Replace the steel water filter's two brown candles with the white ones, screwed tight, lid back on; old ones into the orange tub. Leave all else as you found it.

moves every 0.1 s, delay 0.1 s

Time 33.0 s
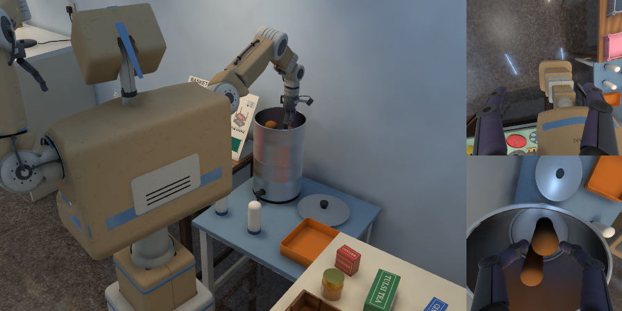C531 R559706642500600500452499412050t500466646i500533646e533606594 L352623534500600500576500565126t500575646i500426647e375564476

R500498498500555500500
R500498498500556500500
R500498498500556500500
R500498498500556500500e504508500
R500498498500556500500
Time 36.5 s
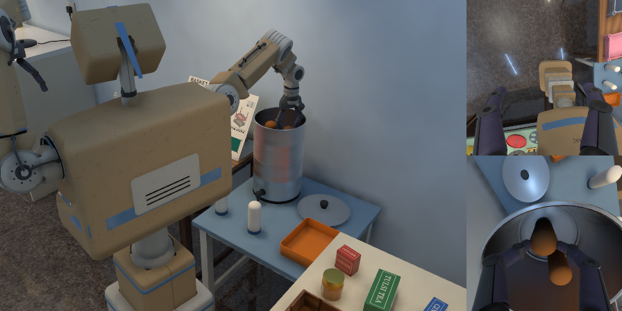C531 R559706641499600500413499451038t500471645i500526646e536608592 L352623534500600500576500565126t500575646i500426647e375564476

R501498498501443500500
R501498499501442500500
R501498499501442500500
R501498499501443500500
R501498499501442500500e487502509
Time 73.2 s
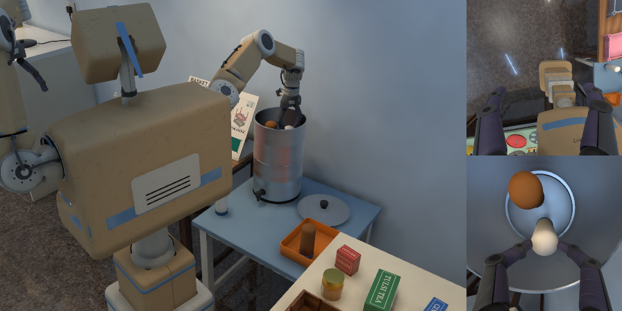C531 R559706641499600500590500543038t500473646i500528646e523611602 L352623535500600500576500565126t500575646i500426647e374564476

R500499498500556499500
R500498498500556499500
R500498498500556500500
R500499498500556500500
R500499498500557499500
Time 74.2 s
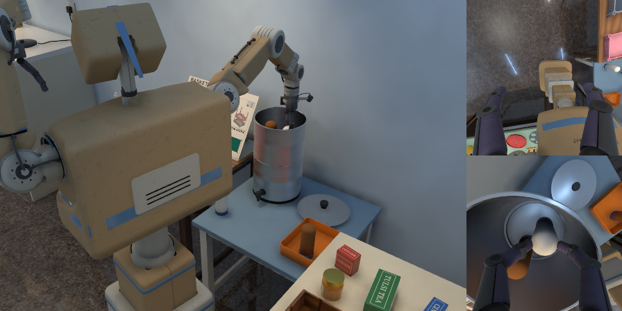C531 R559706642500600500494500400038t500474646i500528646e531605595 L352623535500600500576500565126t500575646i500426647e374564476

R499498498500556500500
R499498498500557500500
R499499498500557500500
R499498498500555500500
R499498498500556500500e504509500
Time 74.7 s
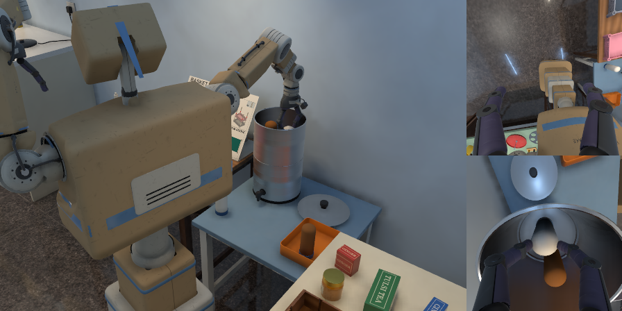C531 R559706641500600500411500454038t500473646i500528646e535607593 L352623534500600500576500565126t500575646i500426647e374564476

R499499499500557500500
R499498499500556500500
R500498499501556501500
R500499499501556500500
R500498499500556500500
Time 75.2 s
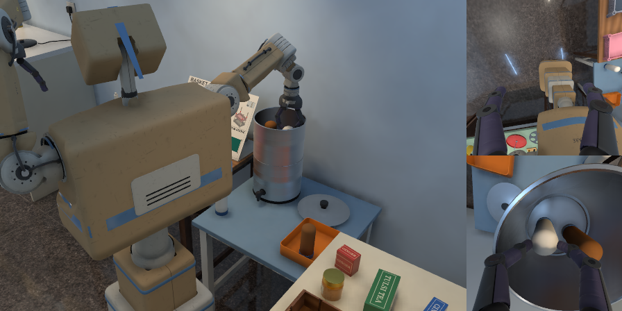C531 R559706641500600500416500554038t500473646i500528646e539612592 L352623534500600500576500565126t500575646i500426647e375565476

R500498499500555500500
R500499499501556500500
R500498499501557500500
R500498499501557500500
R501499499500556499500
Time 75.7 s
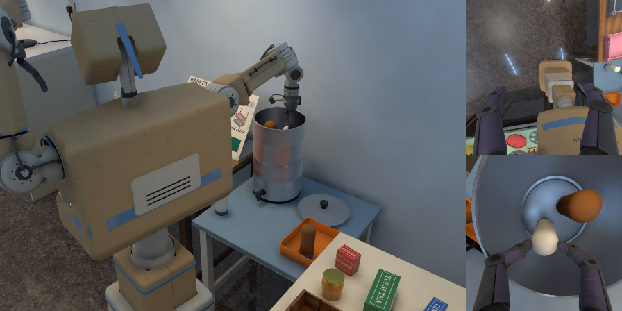C531 R559706641499600500503500600038t500473646i500528646e541618592 L352623534500600500576500565126t500575646i500426647e375565476

R501498499500557499500e498505503
R501498499501556500500
R501498499501555500500
R501498498501548499500
R501498498500540499500
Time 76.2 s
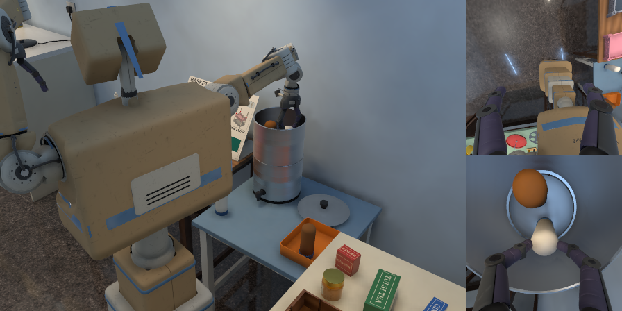C531 R559706642499600500587501549038t500473646i500528646e541622592 L352623534500600500576500565126t500575646i500426647e375564476

R501498498500523500500
hold
R501498498501501499500
hold
hold
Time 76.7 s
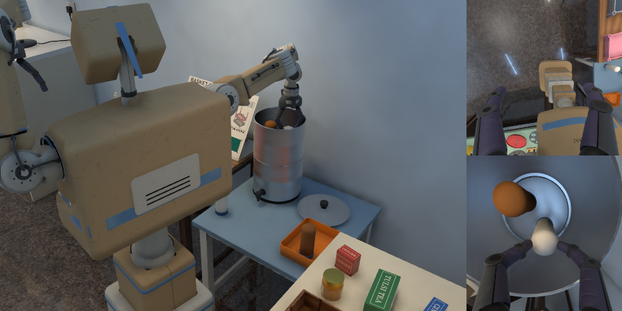C531 R559706642500600500598500522038t500473646i500528646e541623593 L352623534500600500576500565126t500575646i500426647e375564476

R501497497500494499500t500513496i500483495
R501496497500489499500t500504499i500494499
R501496497501486499500t500499500i500501500
R501496497501484500500t500497500i500503500
R501497496500478500500t500496500i500506500
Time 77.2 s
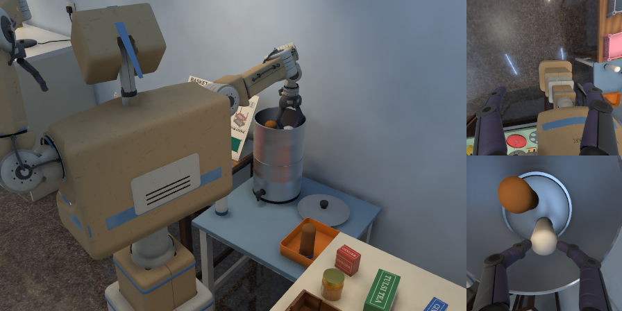C531 R559706642500600500593500537041t500471646i500528647e542623592 L352623535500600500576500565126t500575646i500426647e375564476

R500498496500469499500t500495500i500505500e499490499
R499499497501457500500i500503500e499486498
R499498497500447500500t500498500
R500498497500442500500
R500498497500442500500
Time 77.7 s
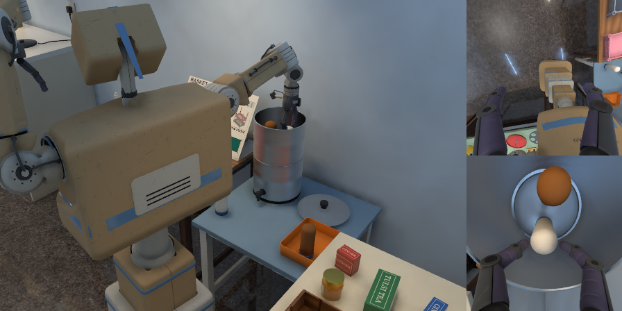C531 R559706642501600500544500590051t500466646i500533647e541618591 L352623534500600500576500565126t500575646i500426647e375565476

R500498497500441501500t500501500
R500497498501441501500
R499498498501441500500
R499498497501440500500
R500498497500442500500
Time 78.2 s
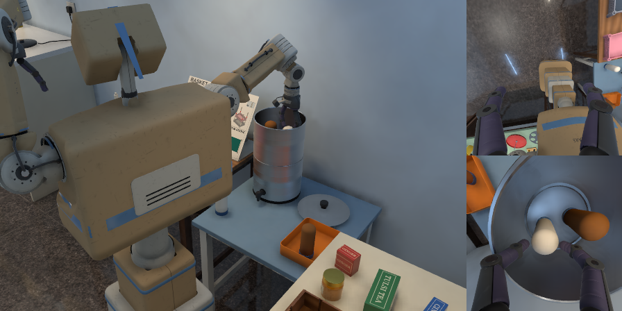C531 R559706642500600500441499581049t500467646i500533647e540612591 L352623534500600500576500565126t500575646i500426647e375565476

R501498498500440500500t500499500
R500498498500441500500
R500498498500442500500
R500498498501441500500
R499498498501441501500
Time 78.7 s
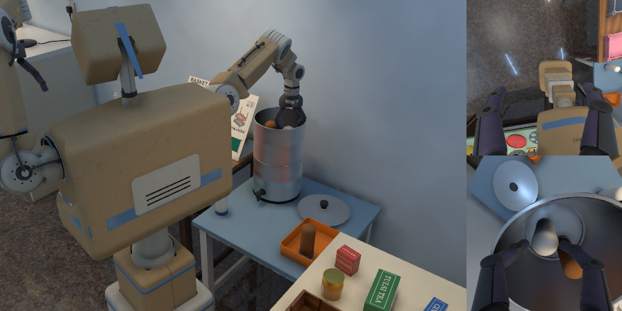C531 R559706641500600499401500485050t500466646i500533647e535608593 L352623535500600500576500565126t500575646i500426647e375565476

R500498499500440500500
R500498499500441500500
R500498498500442500500
R500498498501441501500
R500498498501442501500
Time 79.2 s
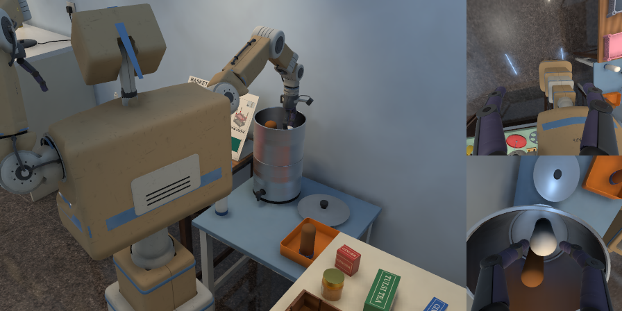C531 R559706641500600499468499405050t500466646i500533647e531605595 L352623535500600500576500565126t500575646i500426647e375565476

R500498498501441500500
R500498498500442500500
R500498499500441500500
R500498499500442500500
R501498498501441500500
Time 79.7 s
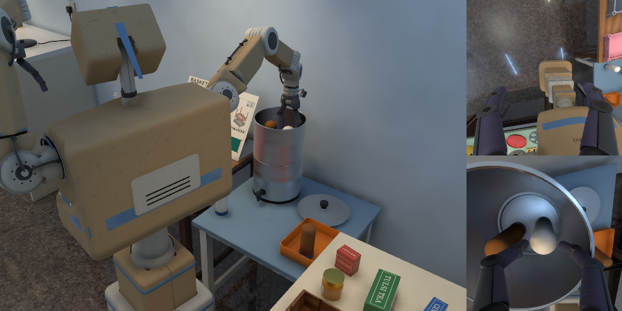C531 R559706641501600499569499428049t500466646i500532647e526606598 L352623535500600500576500565126t500575646i500426647e375565476

R501498498501442501500
R501499498500442501500
R500499498500442501500
R499499498500442500500
R499498498500450500500
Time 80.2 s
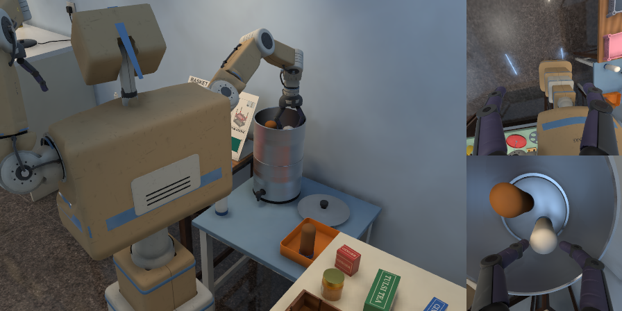C531 R559706641501600500596499527050t500466646i500533647e523609602 L352623534500600500576500565126t500575646i500426647e375565476

R500498498500460501500
R500498498500477501500
hold
hold
hold
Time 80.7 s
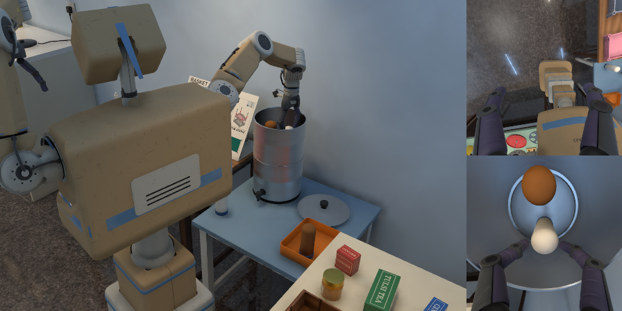C531 R559706641500600500573500569050t500466646i500533647e521613603 L352623534500600500576500565126t500575646i500426647e375565476

R500498499500505500500t500505500i500495500
R500499499500510500500
R499499499501512500500t500506500i500495500
R499498499501513500500t500506500i500495500
R499498499500517500500t500502500i500498500
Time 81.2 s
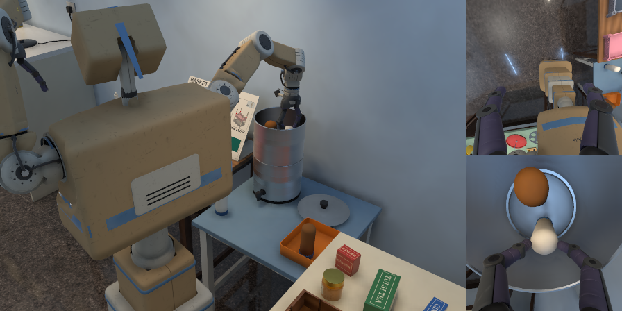C531 R559706641500600501582500558041t500471646i500529647e522612603 L352623534500600500576500565126t500575646i500426647e375565476

R500498498500523500500t500512496i500483495
R500498498500532500500t500522492i500469488
R500498499500541500500t500529488i500460481
R500498499500549500500
R500498499500556499500t500529488i500460481
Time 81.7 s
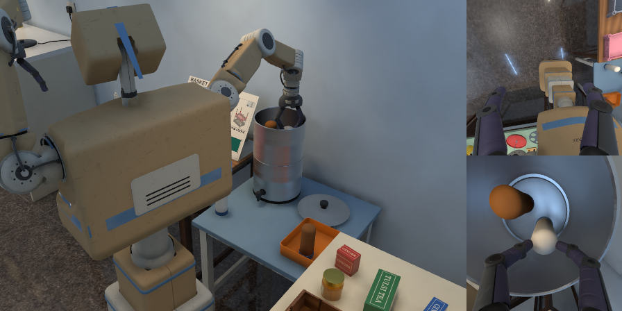C531 R559706641500600500600500504036t500474646i500526646e523609601 L352623534500600500576500565126t500575646i500426647e375565476

R500498499500558499500
R500498499500558499500
R500498499500557499500
R501498498500558500500
R501498498500559500500
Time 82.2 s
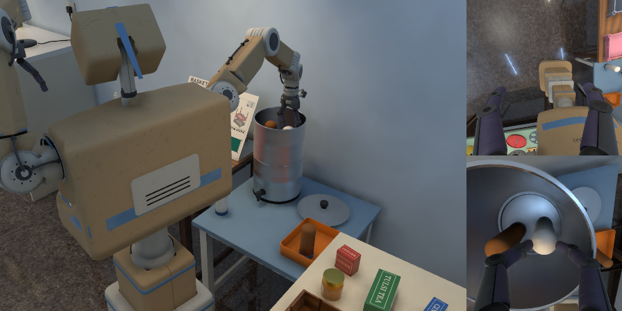C531 R559706642500600500552500415035t500474646i500526646e527606598 L352623535500600500576500565126t500575646i500426647e375565476

R501498498500558499500
R500498498500558499500
R500498498500558499500
R500498498500558500500
R500498497500558500500
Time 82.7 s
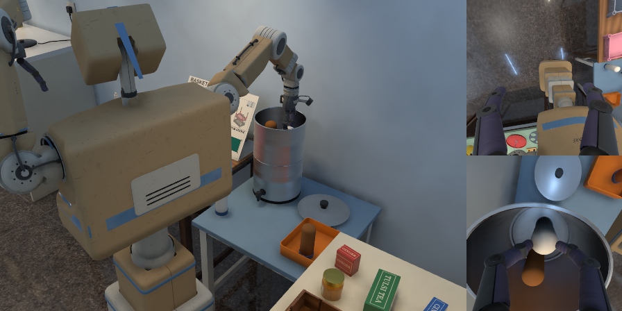C531 R559706642500600500450500414035t500474646i500526646e532605595 L352623535500600500576500565126t500575646i500426647e375565476

R500498497499559500500
R500498497499559500500
R500498497500559500500
R500498497500558500500
R500499497500558500500
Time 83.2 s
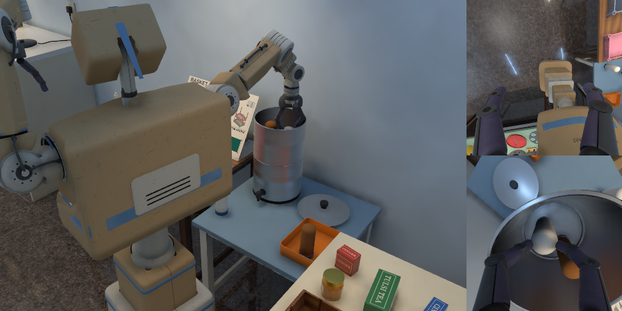C531 R559706642500600500400500503035t500474646i500526646e537609592 L352623535500600500576500565126t500575646i500426647e375565476

R499500497500559500500
R499500497500557500500
R499501498500557501500
R499501498500550501500
R499501498500541500500
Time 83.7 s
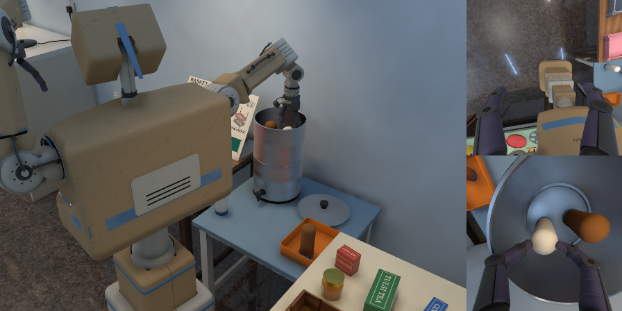C531 R559706642500600500454500589035t500474646i500526646e540615592 L352623534500600500576500565126t500575646i500426647e375565476

R499501498500533500500
R499501498501526500500
R499501498501524500500
R499501498500523500500
R499501498500523500500
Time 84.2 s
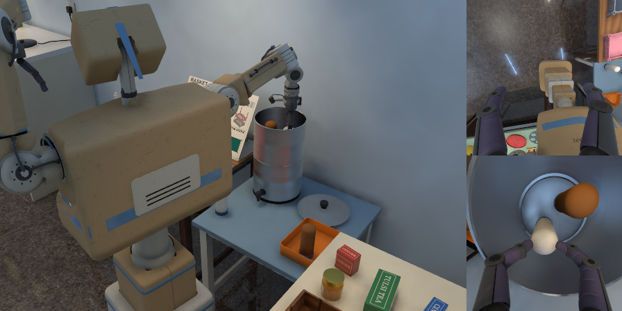C531 R559706641500600500508500600036t500474646i500526646e541619592 L352623534500600500576500565126t500575646i500426647e375565476

R498501499501523500500
R498501499501524501500
R499501499501522501500
R499501498500517500500
R499498498500497500500
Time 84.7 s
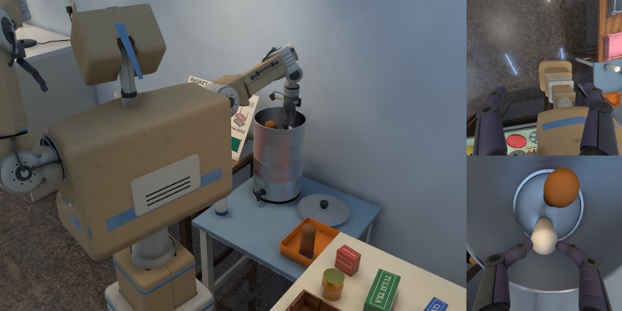C531 R559706641500600500546500589035t500474646i500526646e542621592 L352623534500600500576500565126t500575646i500426647e375565476

hold
R499499499
hold
hold
R499497499t500522492i500469488
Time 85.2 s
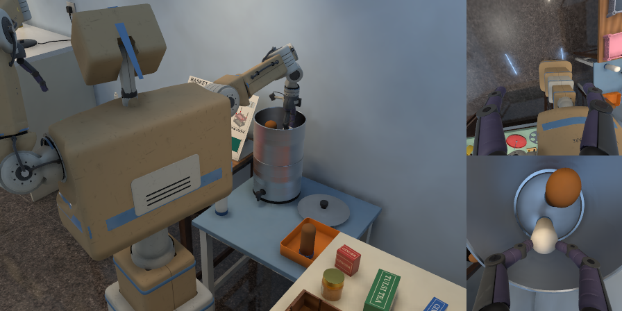C531 R559706641500600500542500591035t500474646i500526646e541621592 L352623534500600500576500565126t500575646i500426647e375565476

R499496499t500508498i500489497
R499494499t500499500i500501500
R499491499t500497500i500503500e499491499
R498485498501501500500t500496500i500505500e498487499
R497479499501504500500t500493499i500508500e496484500
R492475504501511500500t500495500
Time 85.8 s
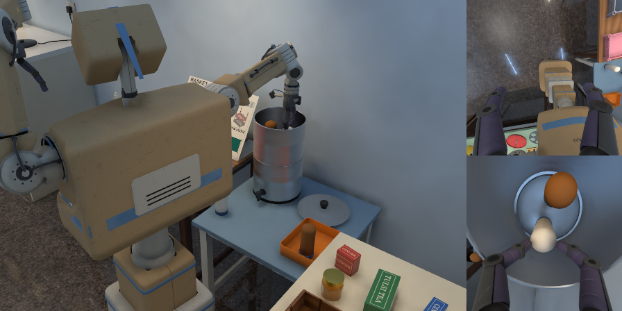C531 R559703642500600500542500591041t500470646i500528646e541618591 L352623535500600500576500565126t500575646i500426647e375565476

R484475510500517500500
R474484518500523500500
R468495523500528500500
R469509522500527500500i500500501
R475518517501523500500
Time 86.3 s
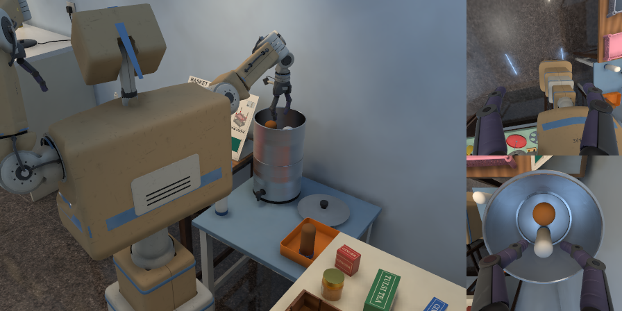C531 R549695650500600500571500571052t500465646i500534646e532612597 L352623535500600500576500565126t500575646i500426647e375565476

R487520509501515500500
R496517502501508501500
R500510499501503501500
hold
hold
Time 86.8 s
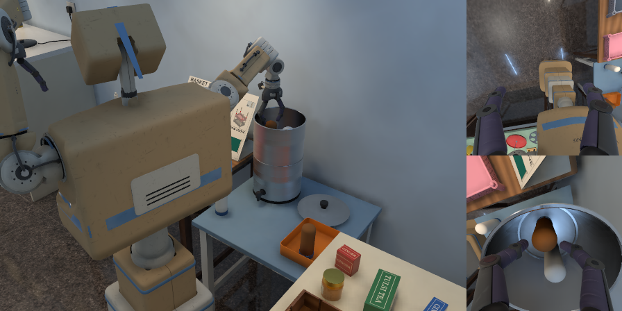C531 R542704655500600500586500551052t500465646i500534647e526618602 L352623534500600500576500565126t500575646i500426647e375564476

hold
hold
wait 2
R499502497t500505500i500495500
R499505497
R499504498t500505500i500494500
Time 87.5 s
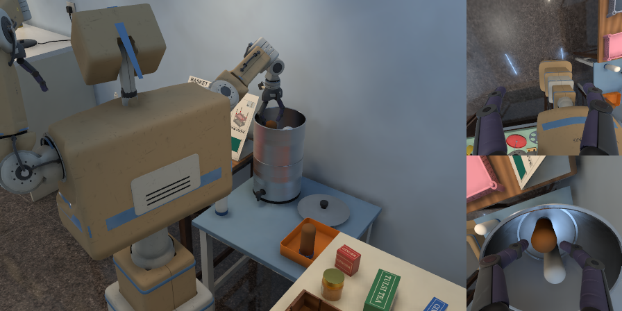C531 R542705655500600500586500551050t500466646i500533647e527618602 L352623534500600500576500565126t500575646i500426647e375564476

Rt500505500i500494500
Rt500505500i500494500
Rt500501500i500498500
R500499497t500510497i500483495
R500500497t500521492i500468487
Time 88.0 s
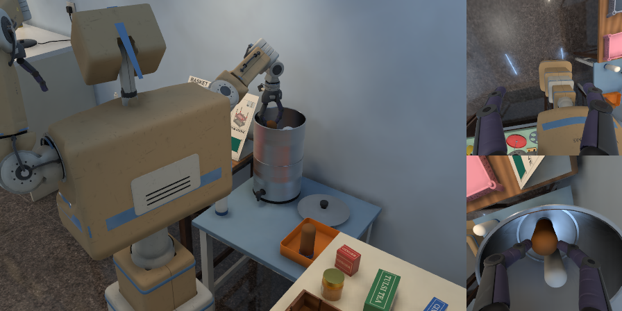C531 R542706656500600500586500551040t500472646i500528647e526619602 L352623534500600500576500565126t500575646i500426647e375564476

R500500497500496500500t500528488i500459479
R500500498500492500500
R500500498500485500500t500527489i500459480
R500500498500477500500
R500499498500468500500
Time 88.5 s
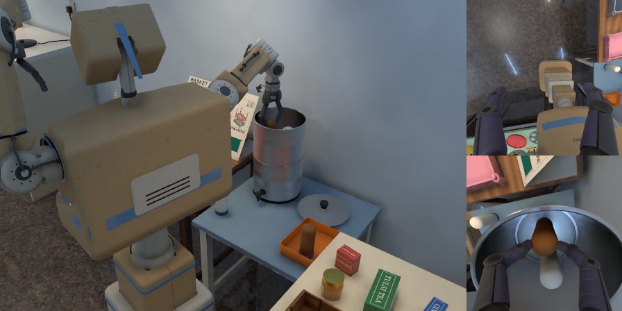C531 R542707655500600500577500564036t500474645i500527646e526619602 L352623534500600500576500565126t500575646i500426647e375564476

R500499498500459500500
R500499498500451500500
R499499498501444500500
R499499498501440500500
R500498498500440500500
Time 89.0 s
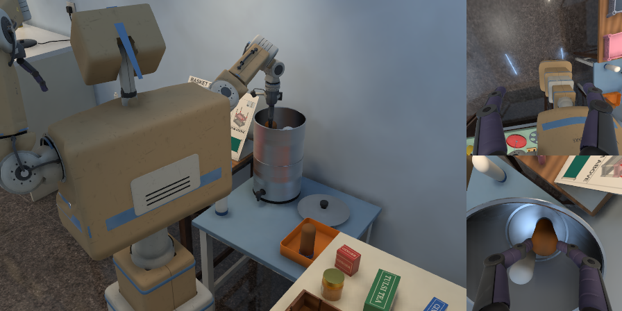C531 R542707655500600500504500600036t500474645i500526646e526616602 L352623534500600500576500565126t500575646i500426647e375565476

R500498498500439500500
R499497498500440500500
R499497498500441500500
R499497498500441500500
R499497498501441500500
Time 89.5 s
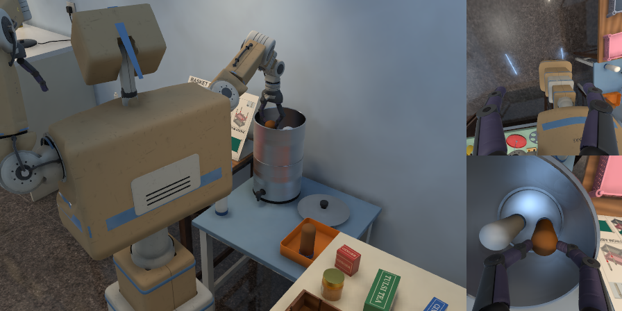C531 R542707655500600499413500549036t500474645i500526646e524612602 L352623535500600500576500565126t500575646i500426647e375565476

R499497498501440500500
R499497498500441500500
R499497498500441500500
R499497498500442500500
R499497498500441500500
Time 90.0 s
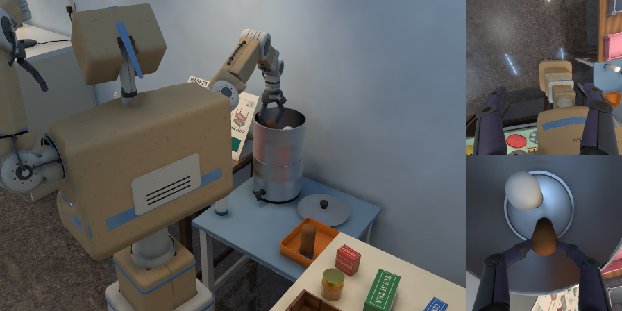C531 R542707655500600500416500445036t500474645i500526646e521609602 L352623535500600500576500565126t500575646i500426647e375564476

R499497498500440500500
R499497498500441501500
R499497498500440501500
R499497498500441500500e493511506
R499497498500440500500
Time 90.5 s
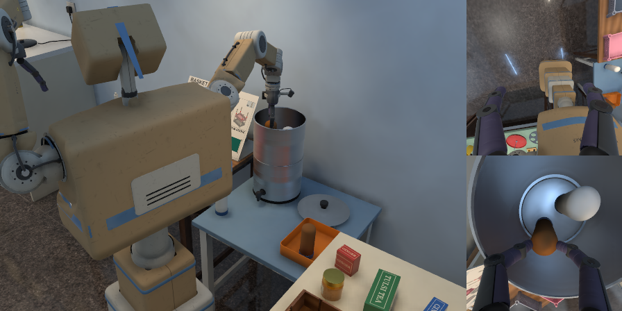C531 R542706655500600500510500400036t500474645i500526646e517610604 L352623535500600500576500565126t500575646i500426647e375564476

R499497497500440500500
R499497497500442501500e501506501
R499497497500441500500
R499497498500442500500e502503500
R499497498500442500500
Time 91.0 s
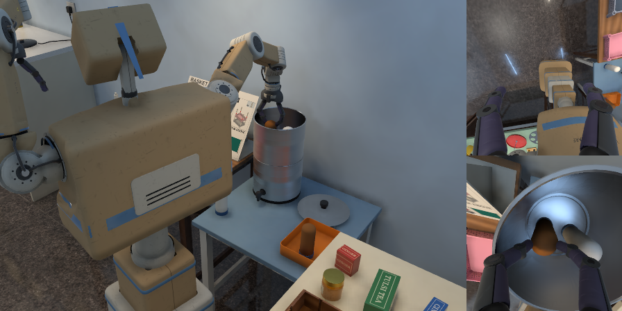C531 R542706655501600500593499463036t500474645i500526646e515613606 L352623534500600500576500565126t500575646i500426647e375564476

R500497498500441501500e502503500
R500497498500441500500e504500499
R500497498500440500500
R500497498500442500500e501506501
R500497499500441500500
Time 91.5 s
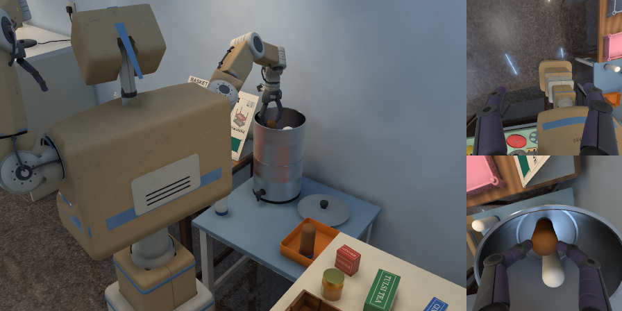C531 R542706655500600500576500566036t500474645i500526646e515614606 L352623534500600500576500565126t500575646i500426647e375565476

R500497499500443500500
R500497498501450500500
R500497498500459500500
R499497498500476500500
hold
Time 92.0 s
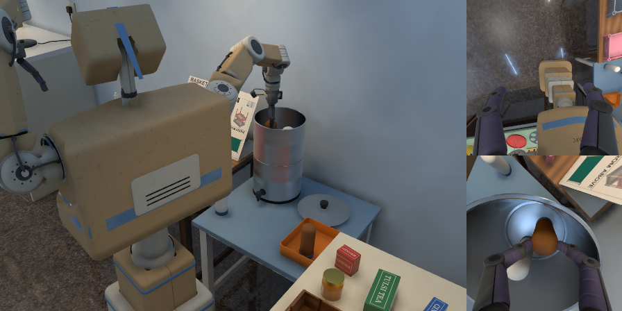C531 R542706655500600500497500600036t500474645i500526646e515618607 L352623535500600500576500565126t500575646i500426647e375565476

R499498498500499501500
hold
hold
hold
hold
R499497498501505499500t500514496i500478493
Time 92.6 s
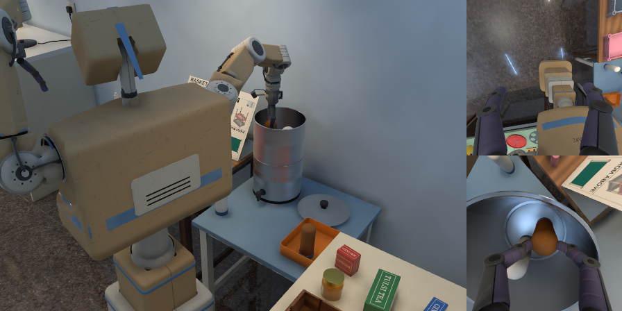C531 R542706655499600500494500600036t500474645i500526646e516619607 L352623534500600500576500565126t500575646i500426647e375565476

R499497498501510499500t500501500i500499500
R499498498500513499500t500498500i500502500
R500498498500515500500t500496500i500504500
R500498498500522500500t500495500i500505500
R500498498500531500500t500495500
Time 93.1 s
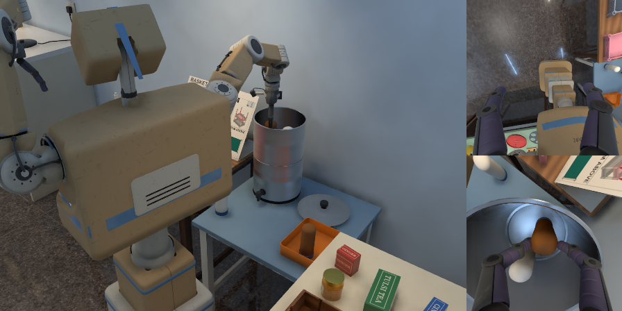C531 R542706656500600500516500599043t500470646i500529647e515617607 L352623534500600500576500565126t500575646i500426647e375565476

R500498498500542500500t500497500
R500498497500552500500t500499500
R499498498500556500500
R499498498500557499500
R500498498500558499500
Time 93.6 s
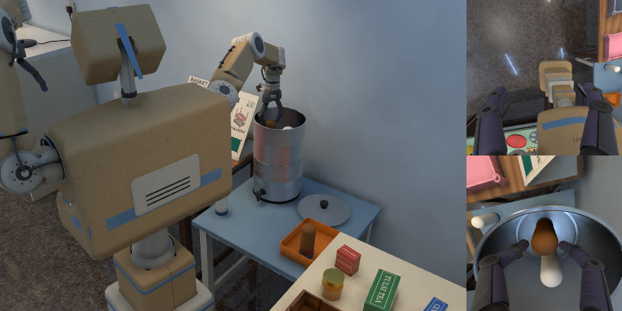C531 R542706655500600499586501551050t500466646i500533647e516613605 L352623534500600500576500565126t500575646i500426647e375565476

R500498498501557499500
R500498498501556499500
R500498498500557500500
R500498498500557500500
R499498499500556499500
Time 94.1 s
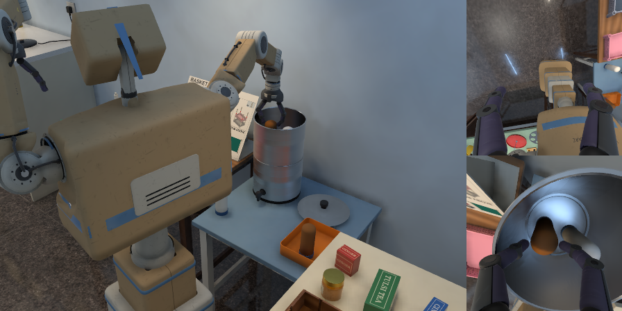C531 R542706655499600499587500450050t500466646i500533647e518610603 L352623534500600500576500565126t500575646i500426647e375565476

R499498499500556499500
R499498499500557500500
R500498498500556500500
R500498498500558499500
R500498498500557499500
